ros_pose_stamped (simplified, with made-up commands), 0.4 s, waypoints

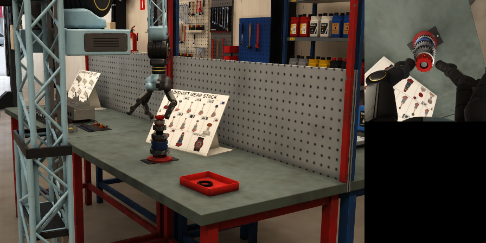R 450 323 204, 0 -1 -100, -89 46 -1, 44, tips 0 -34 176, 30 124 157, 0 33 178, -30 125 157. Camera -356 -1657 544, 41 89 -17, 91 -42 1
pose: {position: {x: 0.4501, y: 0.3230, z: 0.2041}, orientation: {x: 0.520, y: -0.854, z: 0.006, w: 0.003}}
gripper: {position: 0.0438}
thumb: {thumb_x: 0.0000, thumb_y: -0.0344, thumb_z: 0.1757}
index: {index_x: 0.0303, index_y: 0.1244, index_z: 0.1569}
middle: {middle_x: 0.0000, middle_y: 0.0327, middle_z: 0.1776}
ring: {ring_x: -0.0303, ring_y: 0.1248, ring_z: 0.1568}

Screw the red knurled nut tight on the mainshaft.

pose: {position: {x: 0.4505, y: 0.3222, z: 0.2045}, orientation: {x: 0.769, y: -0.640, z: 0.004, w: 0.003}}
gripper: {position: 0.0326}
thumb: {thumb_x: 0.0000, thumb_y: -0.0294, thumb_z: 0.1757}
index: {index_x: 0.0303, index_y: 0.1242, index_z: 0.1572}
middle: {middle_x: 0.0000, middle_y: 0.0264, middle_z: 0.1776}
ring: {ring_x: -0.0303, ring_y: 0.1246, ring_z: 0.1571}
